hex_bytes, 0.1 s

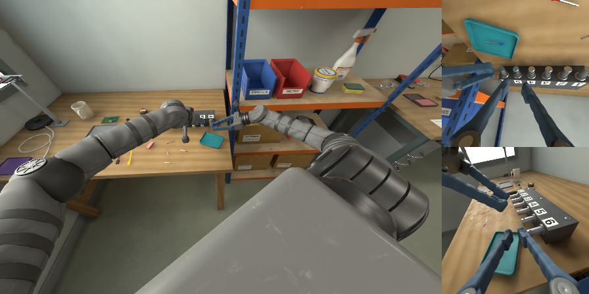R -34 551 593, -91 41 11, 12 0 99, 12. L -118 499 581, 17 71 69, -97 0 24, 30. Camera 621, 0 78 63, 100 0 0

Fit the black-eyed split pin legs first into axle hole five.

done
